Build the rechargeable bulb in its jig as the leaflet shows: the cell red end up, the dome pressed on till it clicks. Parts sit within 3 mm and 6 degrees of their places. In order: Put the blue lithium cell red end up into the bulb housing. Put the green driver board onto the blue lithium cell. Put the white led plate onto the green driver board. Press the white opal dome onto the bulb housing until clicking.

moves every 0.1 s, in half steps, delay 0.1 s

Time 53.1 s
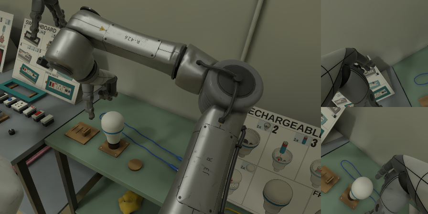C537 R463607388500600500538500592056t511501634i516601636m507547580r489543571e537560341 L417570432500600500464500407104t509510633i525388635m506387635r489387631e342571379

hold
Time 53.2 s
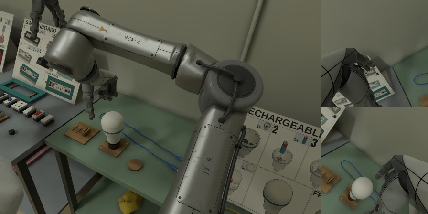C537 R463607388500600500538500592056t511501634i516601636m507547580r489543571e537560341 L417570432500600500464500407104t509510633i525388635m506387635r489387631e342571379

done
